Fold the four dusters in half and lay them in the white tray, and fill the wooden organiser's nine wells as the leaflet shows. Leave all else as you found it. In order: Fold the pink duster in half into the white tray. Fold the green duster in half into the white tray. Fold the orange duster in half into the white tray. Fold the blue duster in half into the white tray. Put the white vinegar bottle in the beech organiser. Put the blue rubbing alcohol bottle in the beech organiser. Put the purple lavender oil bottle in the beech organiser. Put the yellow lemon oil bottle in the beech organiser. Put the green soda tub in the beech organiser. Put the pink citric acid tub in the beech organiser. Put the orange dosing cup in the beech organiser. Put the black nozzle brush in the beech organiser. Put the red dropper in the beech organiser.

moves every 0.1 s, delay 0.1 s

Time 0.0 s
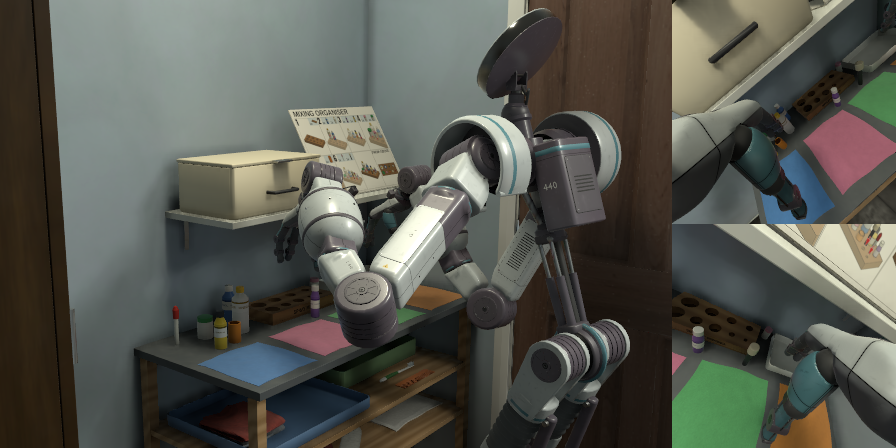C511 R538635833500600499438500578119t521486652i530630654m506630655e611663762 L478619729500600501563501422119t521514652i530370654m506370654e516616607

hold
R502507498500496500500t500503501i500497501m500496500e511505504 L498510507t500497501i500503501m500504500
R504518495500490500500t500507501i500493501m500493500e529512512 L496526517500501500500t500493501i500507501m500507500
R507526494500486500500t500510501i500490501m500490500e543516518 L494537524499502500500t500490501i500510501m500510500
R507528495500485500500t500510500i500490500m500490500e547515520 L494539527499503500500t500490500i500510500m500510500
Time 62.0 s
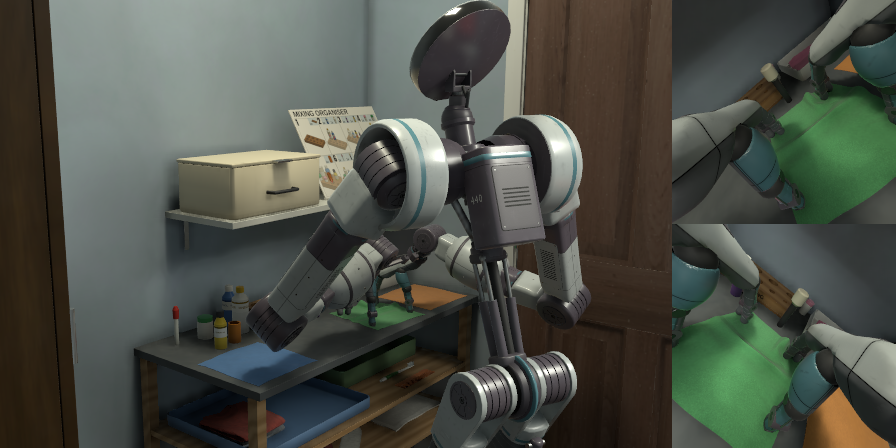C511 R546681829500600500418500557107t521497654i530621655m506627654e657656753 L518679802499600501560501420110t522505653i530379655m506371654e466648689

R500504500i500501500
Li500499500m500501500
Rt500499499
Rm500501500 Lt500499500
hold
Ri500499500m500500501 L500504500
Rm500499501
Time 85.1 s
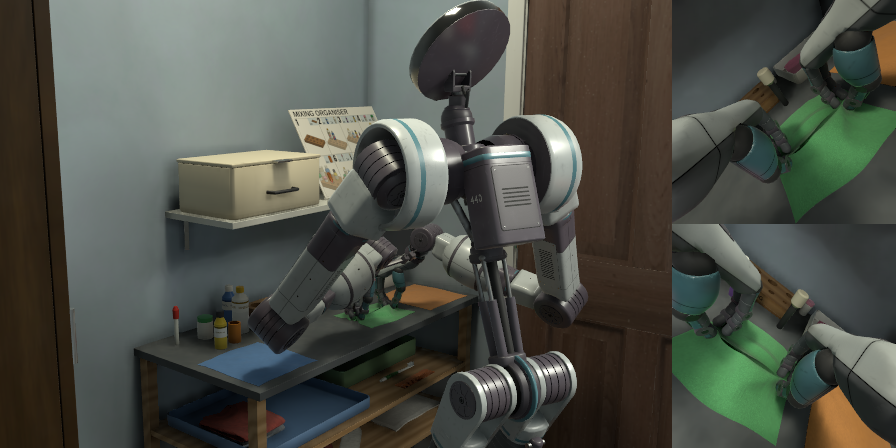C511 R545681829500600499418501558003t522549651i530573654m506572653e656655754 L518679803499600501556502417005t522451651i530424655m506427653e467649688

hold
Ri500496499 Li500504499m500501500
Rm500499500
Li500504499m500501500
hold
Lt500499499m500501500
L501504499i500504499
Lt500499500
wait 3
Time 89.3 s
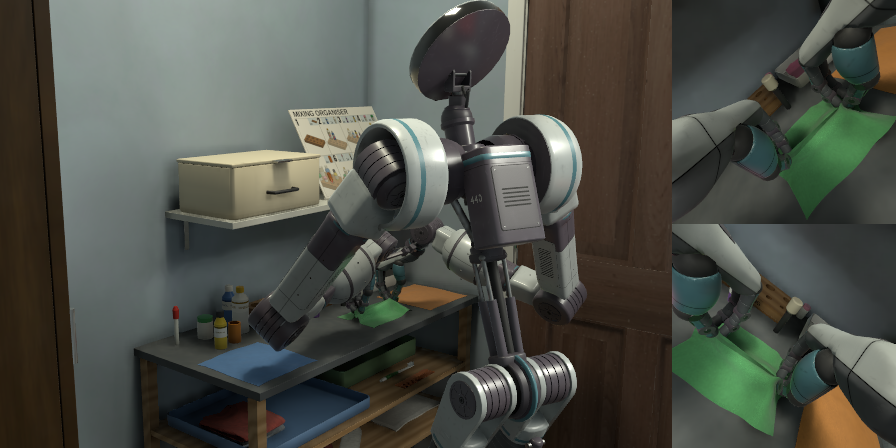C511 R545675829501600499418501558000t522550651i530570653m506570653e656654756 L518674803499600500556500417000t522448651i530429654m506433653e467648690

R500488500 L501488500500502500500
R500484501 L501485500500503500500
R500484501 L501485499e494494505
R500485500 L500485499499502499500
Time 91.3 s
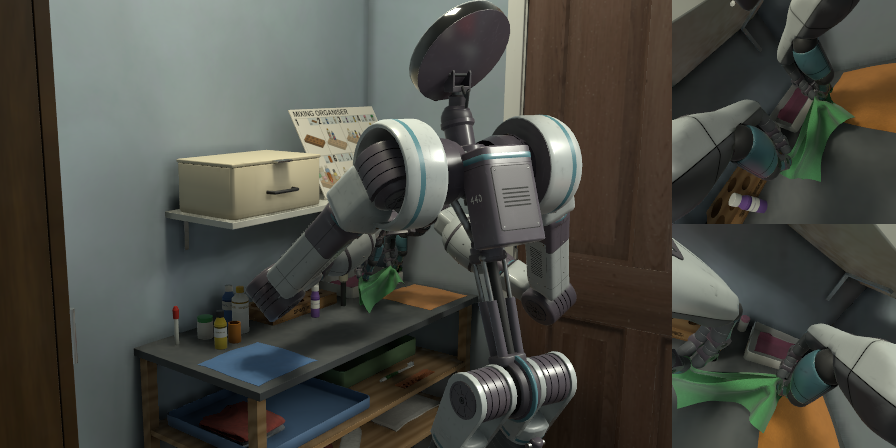C511 R548654851487599510449485585000t522550651i530569653m506570654e649655759 L524653824486598511526514404000t522448652i530430654m506433653e464636708

R505501530500510502500 L507502530503502504500i500508497m500501499
R506501530500510502500 L507502530503502503500t500492497
R506500529500510502500 L507501530503502503500e511491518
R506501529500510502500 L506502529503502504500m500501500e510491517
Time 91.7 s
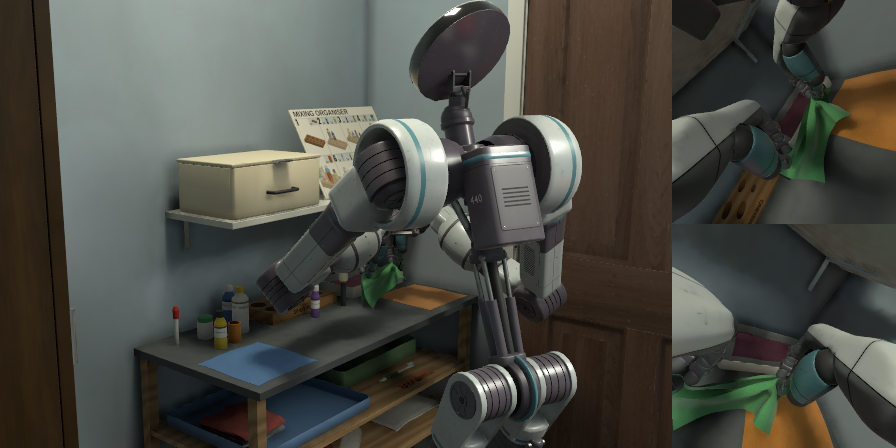C511 R551655863486598511462484591000t522550651i530569653m506570654e643654762 L526654837480597514522519404000t522448652i530430654m506434653e469633716

R505500529500510502500 L506501528504502504500e511492516
R504501519500507501500 L504502518
L502501507
hold
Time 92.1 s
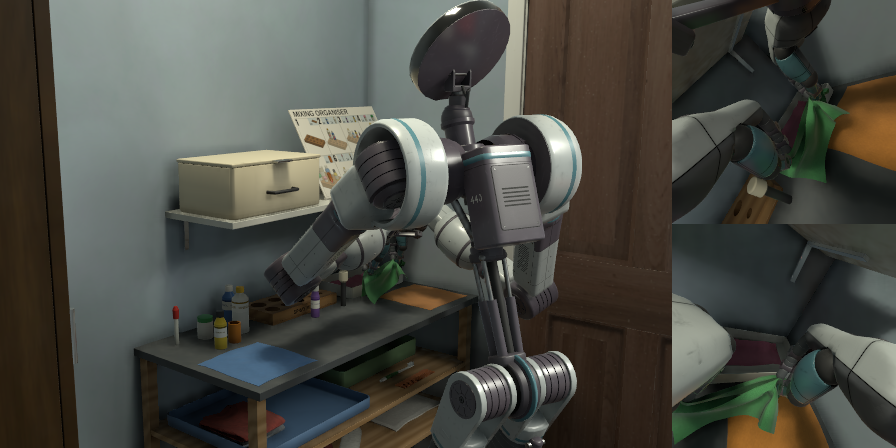C511 R552655873485598512473484595000t521550651i530569653m506570654e638653765 L528654847476596518519523404000t522448652i530430654m506434653e473630723

hold
R500500500501500500500
hold
L500501501
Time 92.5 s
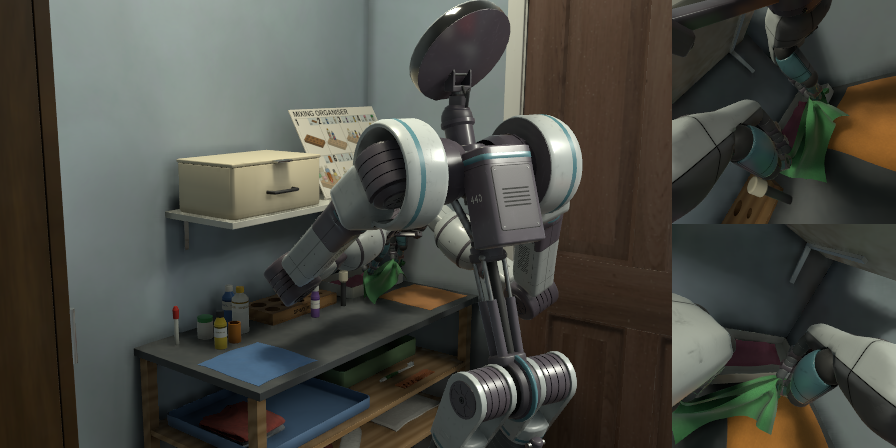C511 R552655873485598513473483595000t521550651i530569653m506570654e638653765 L528654846477595518519523405000t522448652i530430654m506434653e473630723

hold
hold
hold
L499501500
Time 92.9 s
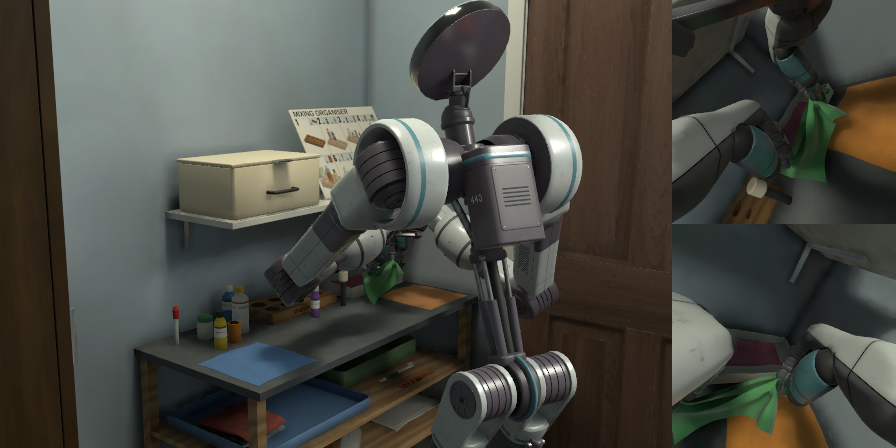C511 R552655873485598513473483595000t521550651i530569653m506570654e638653765 L528654846477595518519523405000t522448652i530430654m506434653e474630723

R500500500
hold
hold
hold
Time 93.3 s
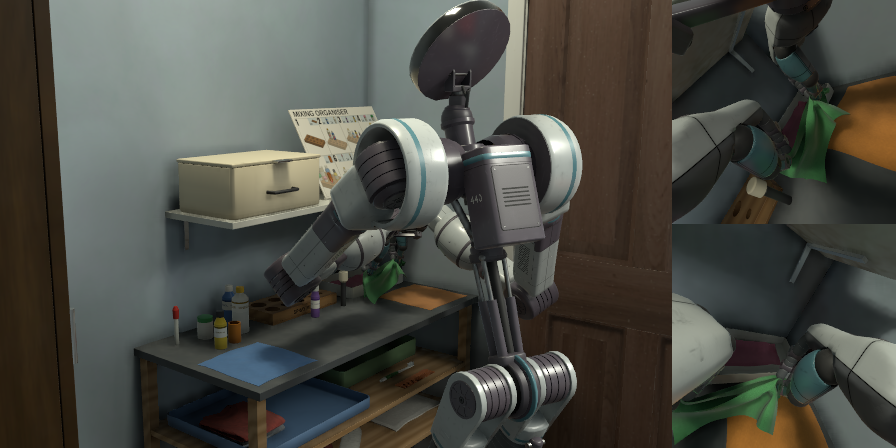C511 R552655873485598513473483595000t521550651i530569653m506570654e638653765 L528654846477595518519523405000t522448652i530430654m506434653e473630723

hold
hold
hold
hold
R499498487500496499500 L498497487499499499500
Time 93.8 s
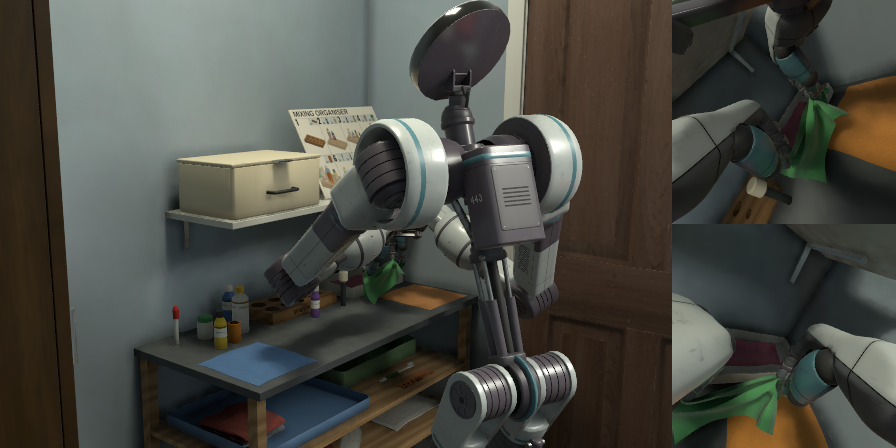C511 R552655873485598513473483595000t521550651i530569653m506570654e638653765 L528654846477595518519523405000t522448652i530430654m506434653e473630723

R497496474501492498500 L496494474498498497500
R496495467501490498500 L495493466498498496500
R497494467501490498500 L495492466498498496500e486505483
R497495468500490498500 L495493468497498497500
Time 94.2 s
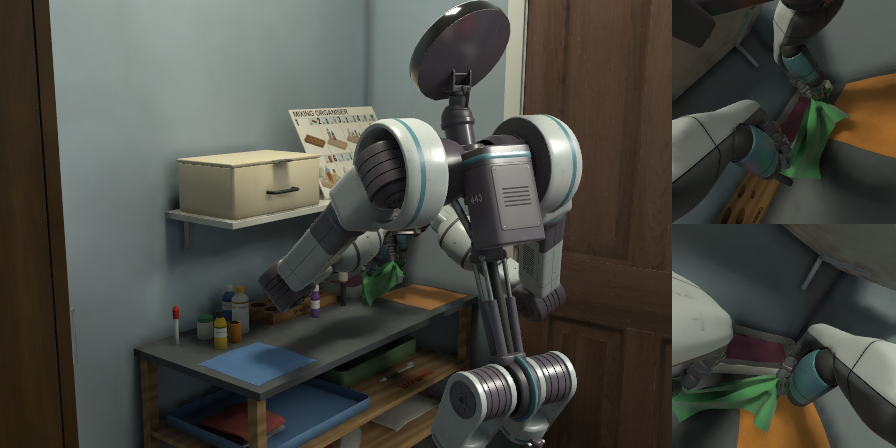C511 R551653863486598513463483591000t521550651i530569653m506570654e642654762 L527652836480597516522520405000t522448652i530430654m506434653e470633717

R497497468500490498500 L496494469497498497500
R496497468500489497500 L496494469497498497500
R497496468500489497500 L495493469497498496500
R498497467499489497500 L497496467497496496500e492505484
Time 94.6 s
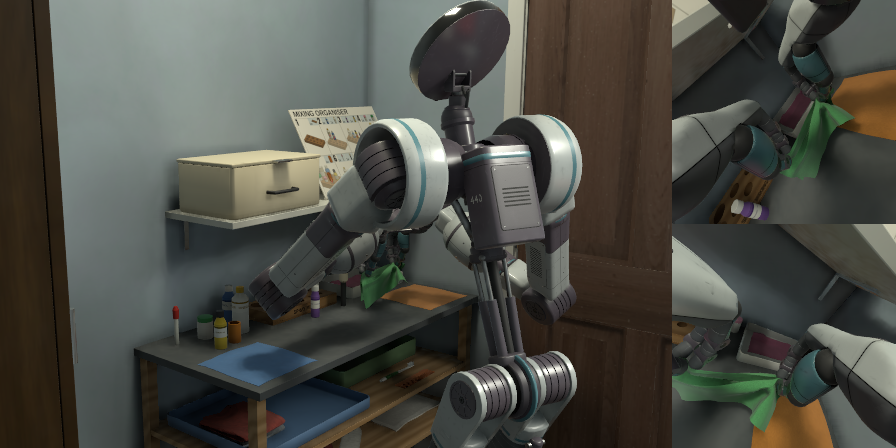C511 R550651848488599512447484583000t522550651i530569653m506570654e650655758 L525649821486598512526516405000t522448652i530430654m506434653e464636708

R499500466498489497500 L498500466497494497500e494507484
R500501466497489496500 L499500466497493497500e497509485
R501502466497489496500 L500501466497493496500e498510484
R501501466498488496500 L499501466497494496500
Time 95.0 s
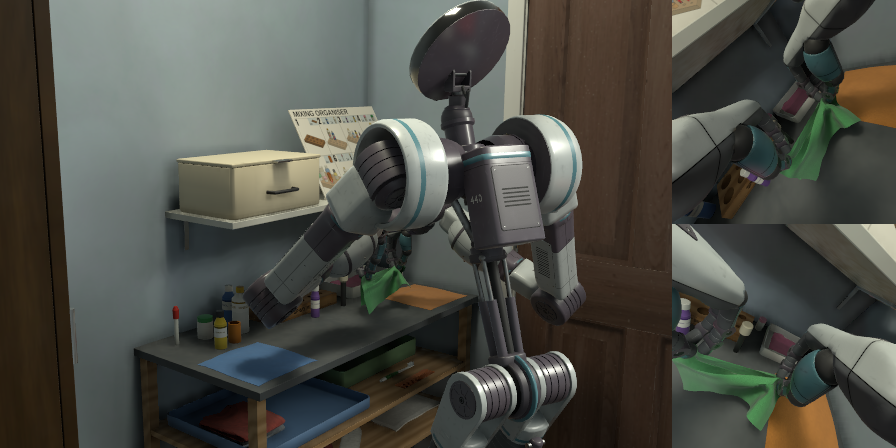C511 R550651835491599508436488576000t522550651i530569653m506570654e655654757 L525649807490599509534512407000t522448652i530430654m506434653e462638702

R500500466498488496500 L499501466497494497500
R500501466497488495500 L499501466497493497500
R500502468497489496500 L499502468497493497500
R497506480498493498500 L497505480
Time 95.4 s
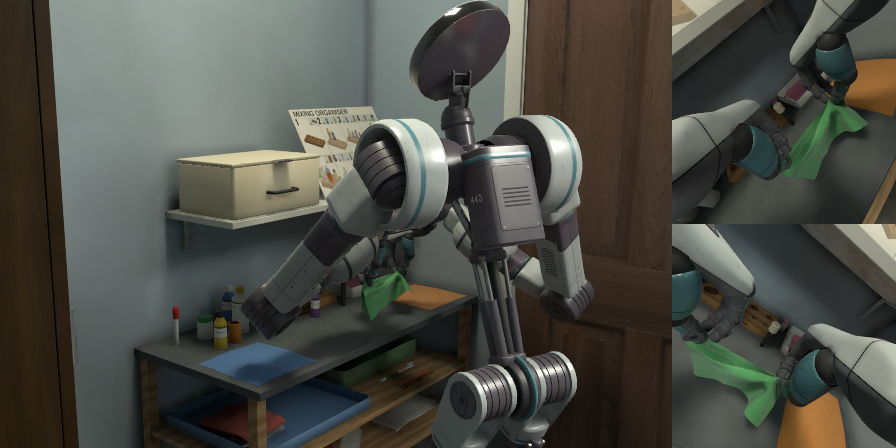C511 R550651821496600505423494564000t522550651i530569653m506570654e660653756 L525649793495600505544507410000t522448652i530430654m506434653e462643694

R494511492499497499500 L494510493499498500500
R492513499 L492513499499498500500
R491513500 L491514500499498500500e495500491
R492513500500499500500 L492513500e494499491
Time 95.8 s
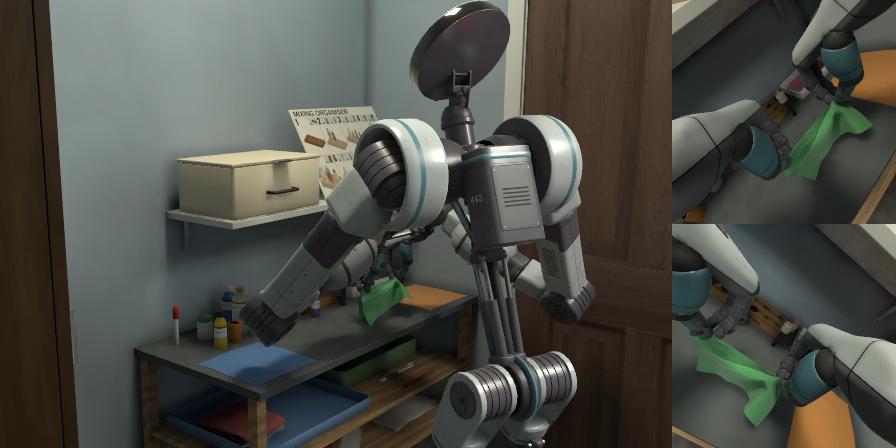C511 R547656817497600503421496561000t522550651i530569653m506570654e660654754 L522654789496600503547505412000t522448652i530430654m506434653e461645688

R492513500 L492512500500499500500e495500491
R492513502 L491513502
R491512505 L490512505500499500500
R491512508 L490513507
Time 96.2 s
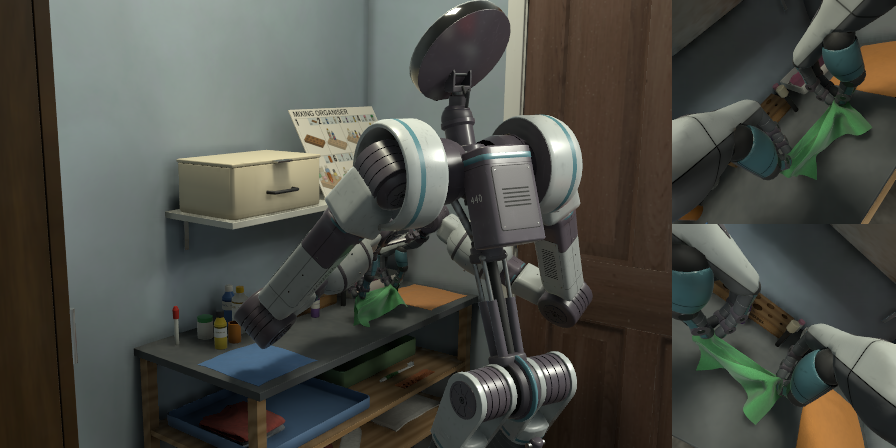C511 R544661817497600503420496560000t522550651i530569653m506570654e659655754 L518659790496600503548505413000t522448652i530430654m506434653e459645685

R491513508 L491513507
R491513507 L491513507
R491512507 L491512507
R490511508500500500500e488504500 L490511508
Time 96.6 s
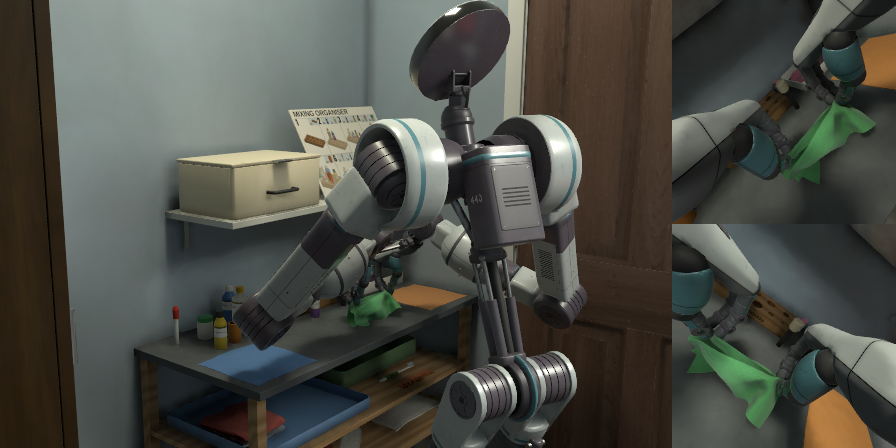C511 R540666820497600503420496560000t522550651i530569653m506570654e655656754 L514664793496600503549504413000t522448652i530430654m506434653e458645683

R489511509 L489511508
R489511509499500499500 L489511508500500499500
R490511509 L489511509e495497497
R490511508 L489511509e495496498
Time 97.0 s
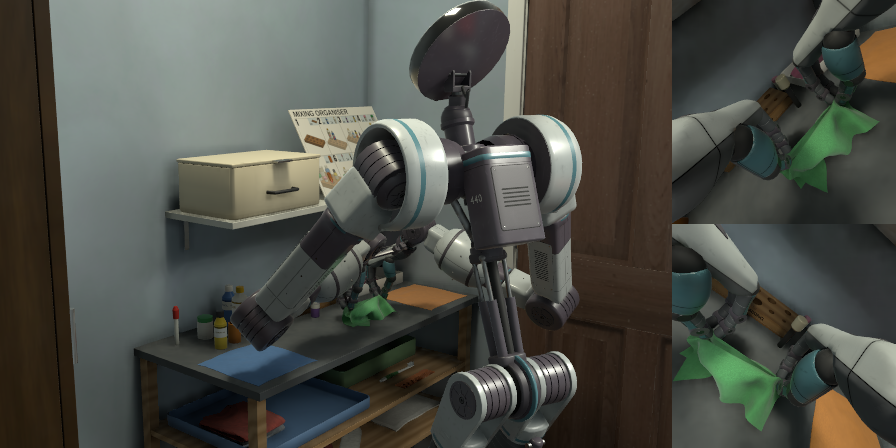C511 R536671824498600502420497560000t522550651i530569653m506570654e650657755 L510669796496600502549504413000t522448652i530430654m506434653e457645682

R490511508 L489511508499500499500
R490510508500500499500 L490509507
R491507507499500499500 L491507507
R492507507499500499500 L491507507500500499500
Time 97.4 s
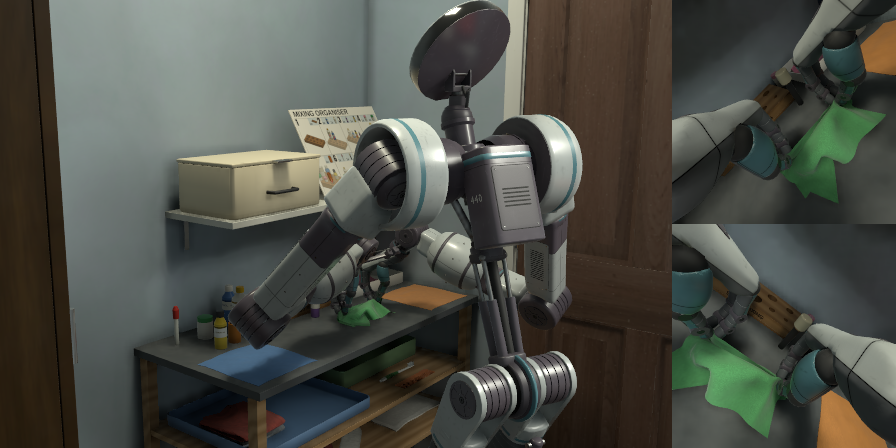C511 R532676827499600502420498560000t522550651i530569653m506570654e646657756 L506673800497600501549502413000t522448652i530430654m506434653e456644682

R492507507499500499500 L492507507499500498500
R492507507 L492507507
R492506507500500499500 L492506506499500499500
R495504504 L495504503
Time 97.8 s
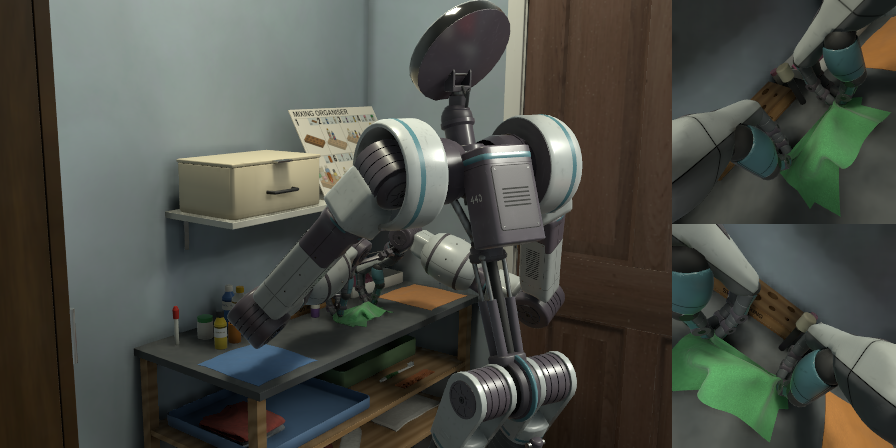C511 R528679830501600500420500560000t522550651i530569653m506570653e641657758 L502676803499600500549500413000t522448652i530430654m506434653e456644682

hold
hold
L500500500
R501499500 L500499500
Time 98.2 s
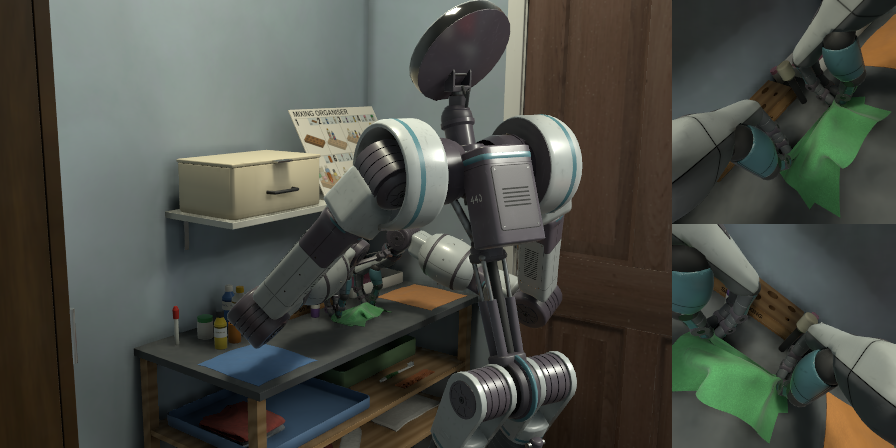C511 R527679831501600500420501560000t522550651i530569653m506570653e640657759 L501677803500600499549500413000t522448652i530430654m506434653e456643682

R504495497500500501500 L504495497501500501500
R508490494501500502500 L508489494502500502500
R510487492502500503500 L510487492503500503500
R510484492503500503500 L510485491503500503500e498498500
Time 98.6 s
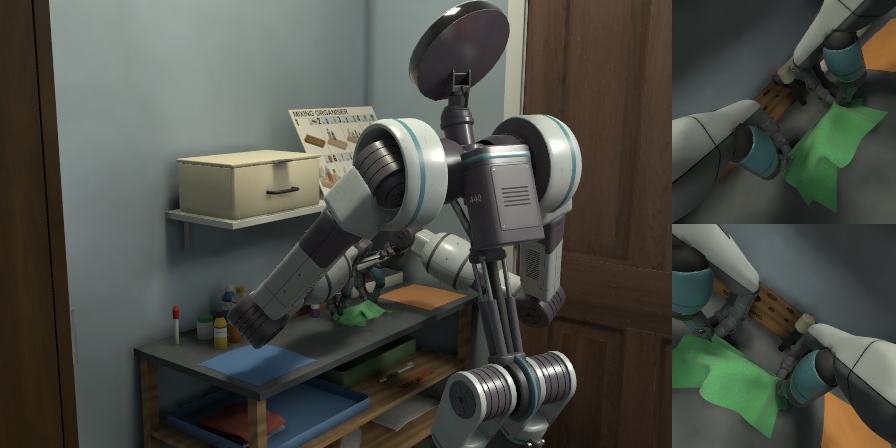C511 R529676829499600501420499560000t522550651i530569653m506570653e642657758 L503674802498600501549502413000t522448652i530430654m506434653e456644682

R506482490502500503500 L507483489502500503500
R502479487502500502500 L502478488
R501478486502500502500 L500477486501500502500
R501477486502500502500 L500476485502500502500
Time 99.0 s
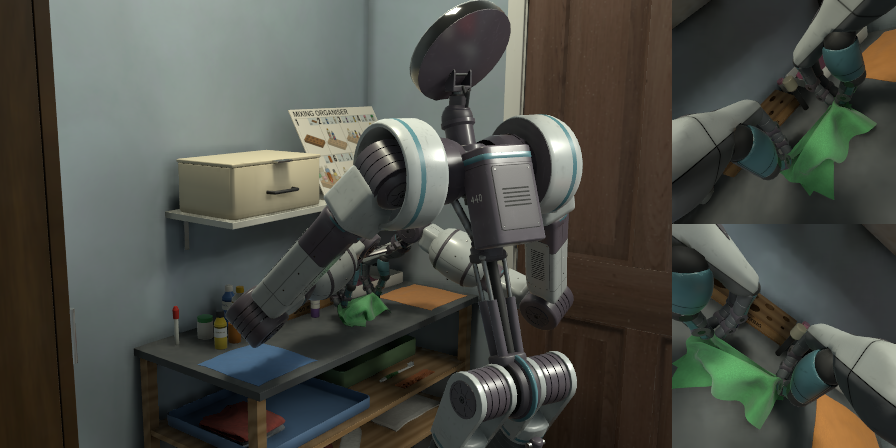C511 R531667824495600505420492560000t522550651i530569653m506570653e647657755 L505665797494600505549508413000t522448652i530430654m506434653e454642681

R502477486501500502500 L502477485501500503500
R502476486501500502500 L502477486501500503500e493494501
R501477486501500502500 L501477487501500502500
R499479484502500502500 L498478485501500502500
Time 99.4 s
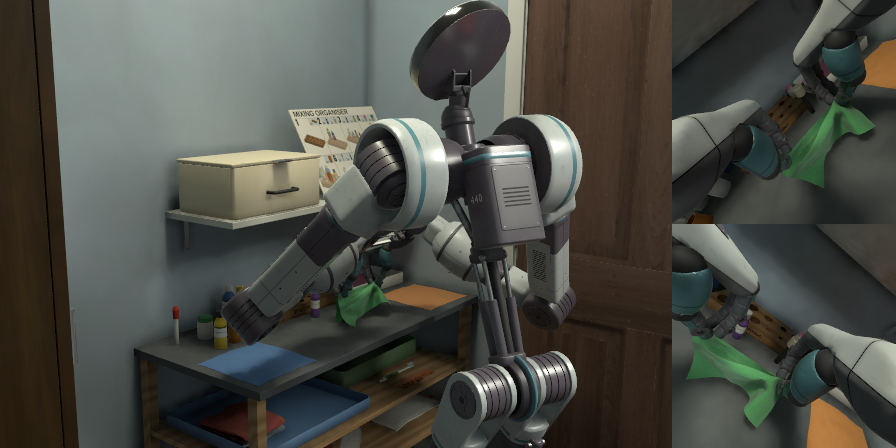C511 R532658819492599507421489560000t522550651i530569653m506570653e648657755 L506656791490599508548511413000t522448652i530430654m506434653e452641680

R489486477502500502500 L489485477502500503500
R479494470502499502500 L479494470502500503500
R472498466502500502500 L473499465502500502500e475488459
R471498465502500502500 L472499465502500502500
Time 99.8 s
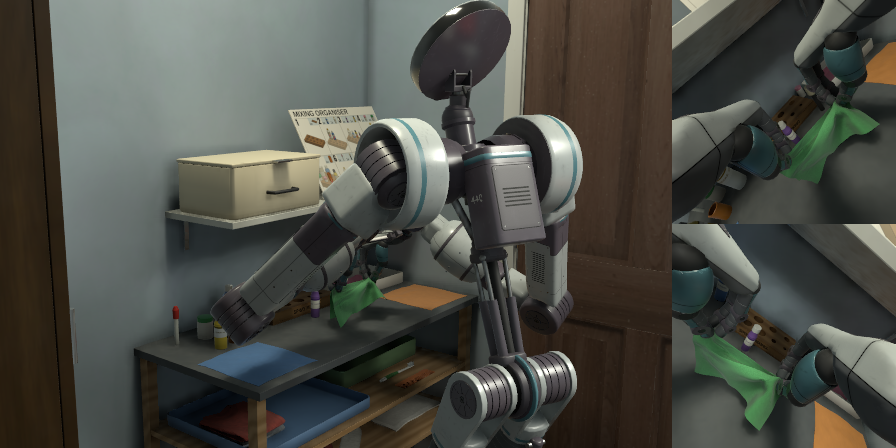C511 R526653808488599510421484559000t522550651i530569653m506570653e646659752 L500651781487599511548516414000t522448652i530430654m506434653e447639673

R472499465502500503500i500495498 L472498466501500503500
R474499466 L473498466501500503500
R474499466502500503500 L474498466502500502500e478476452
R473498466502499503500 L473499466502500502500e478472451
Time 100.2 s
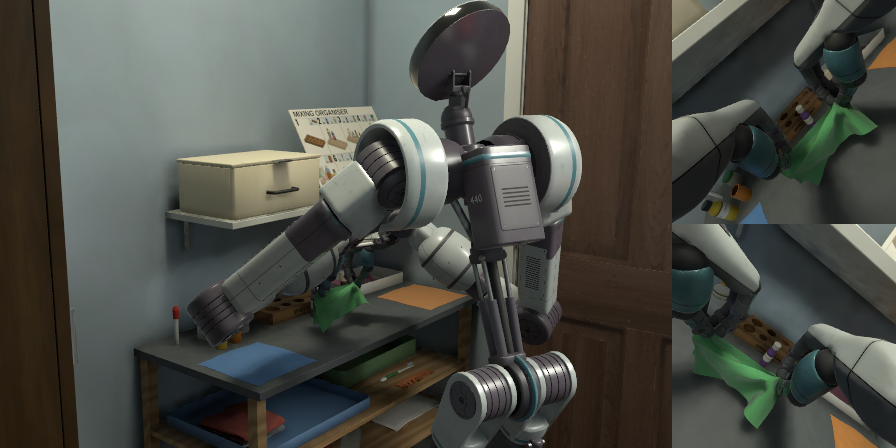C511 R514652794485598513422480559000t522550651i530569653m506570653e637664745 L489650766483598513547520414000t522448652i530430654m506434653e437632654

R473499465502499502500 L472499466502500503500e480469451
R474500468502500502500 L474500468
R479504479 L480504478501500501500
R485509490 L485508490
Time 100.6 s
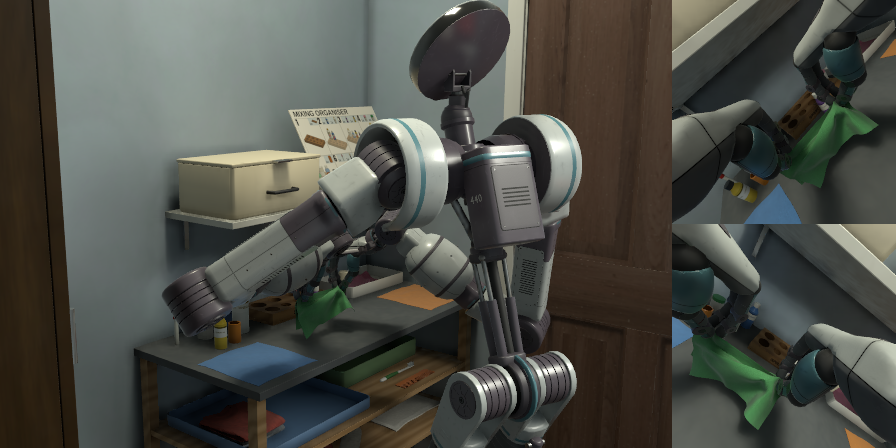C511 R503652780481597516422476558000t522550651i530569653m506570653e628668738 L477650753480597516546524414000t522448652i530430654m506434653e429620633

R489511497 L488510497
R489512498 L488511499
R488511498e500499505 L488511497
R488510498e504495515 L489511497
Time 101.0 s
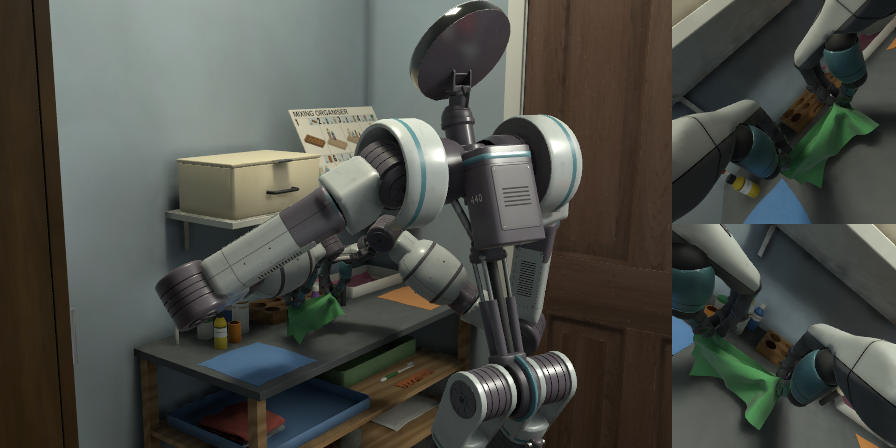C511 R498657778481597516422476558000t522550651i530569653m506570654e624669735 L472654751480597516546524415000t522448652i530430654m506434653e427614626

R489511501e503496513 L489512501
R490513505e500499505 L490513505
R491515508 L490514507
R490513508 L489513508
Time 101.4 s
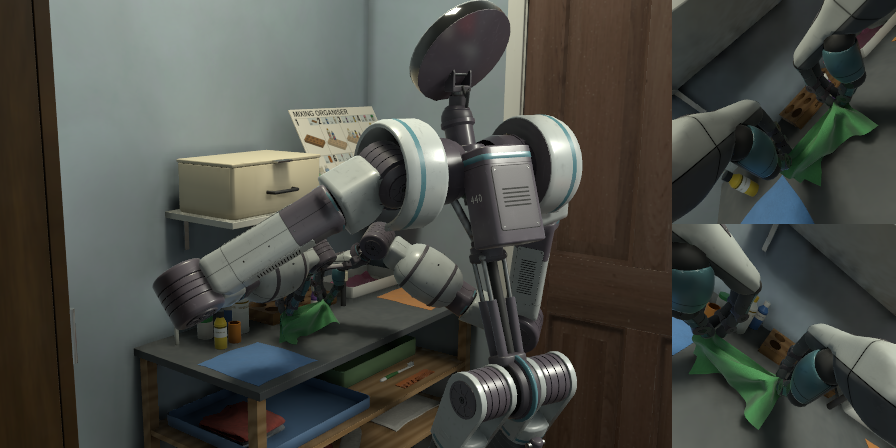C511 R493662779481597516422476558000t522550651i530569653m506570654e624668739 L468659752480597516546524415000t522448652i530430654m506434653e427612623

R490514507 L490514507500500500500
R490514507 L490514507
R490513508 L490513507
R490511509 L490511508
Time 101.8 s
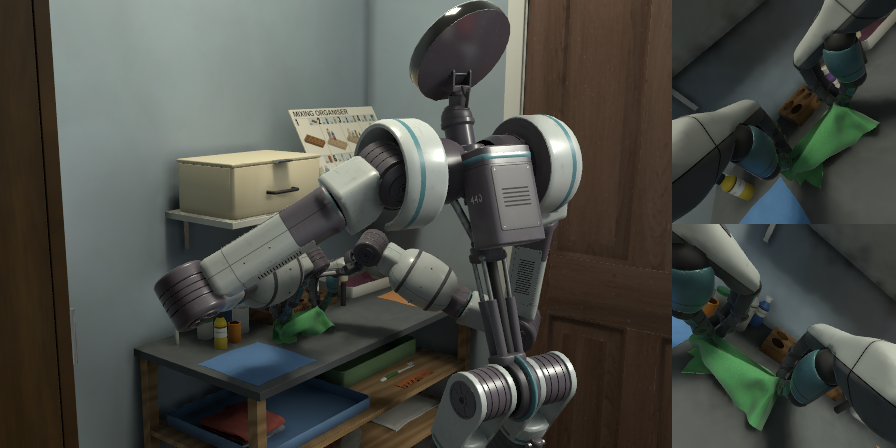C511 R489668782481597516422476558000t522550651i530569653m506570654e623668739 L463665755480597516546524415000t522448652i530430654m506434653e427614623

R490510509 L489511509e499500503
R489511509 L489511509e499500504
R489511509e499495513 L489511508
R490510508e502491522 L489510508
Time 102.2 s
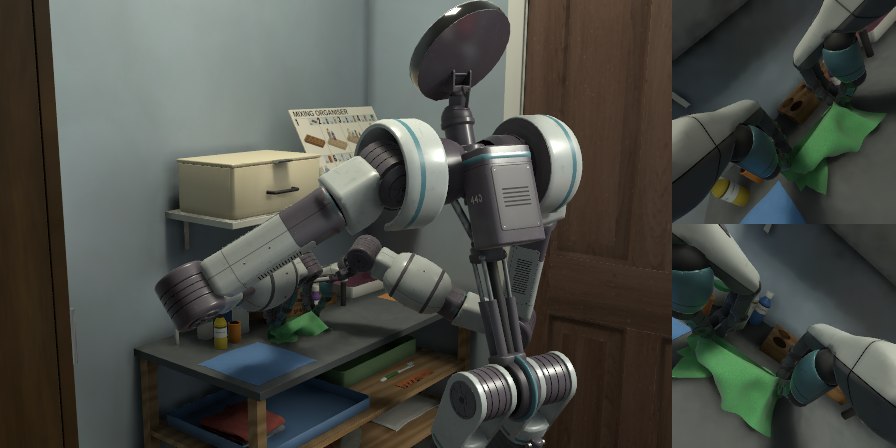C511 R484672786481597515422476558000t522550651i530569653m506570654e620667740 L459670759480597516546524415000t522448652i530430654m506434653e427614624

R492509508e501493518 L490509508
R492508507e497497508 L492508507
R492507507 L492507506
R491506507 L492506506
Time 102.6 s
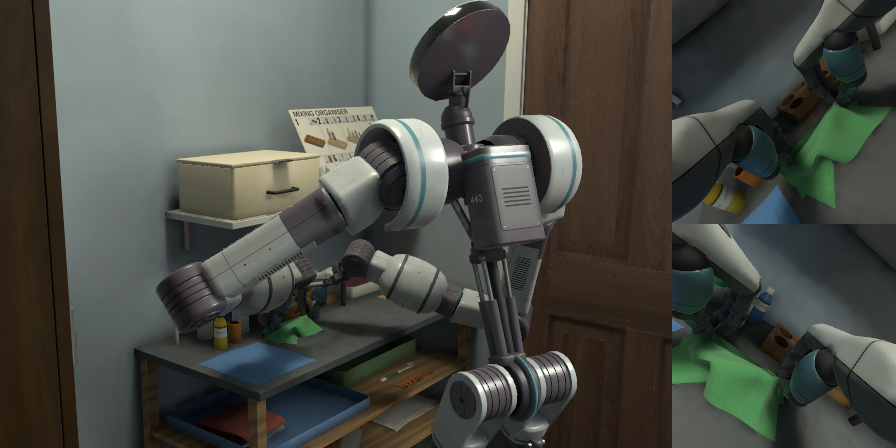C511 R481676789481597516422476558000t522550651i530569653m506570654e619665746 L455674762480597516546524415000t522448652i530430654m506434653e427615626

R491507507 L492507507
R493507506 L492506507
R496504504 L495504504
hold
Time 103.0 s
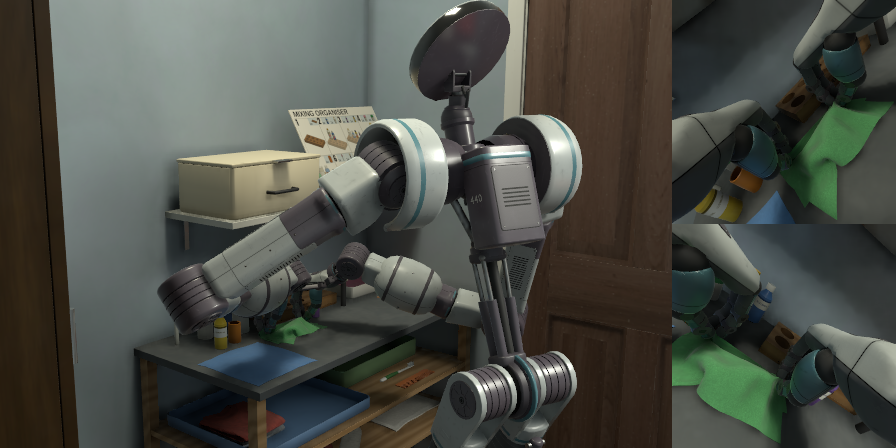C511 R477679792481597516422476558000t522550651i530569653m506570654e616664747 L451676765480597516546524415000t522448652i530430654m506434653e428616627

L500500499
hold
hold
hold
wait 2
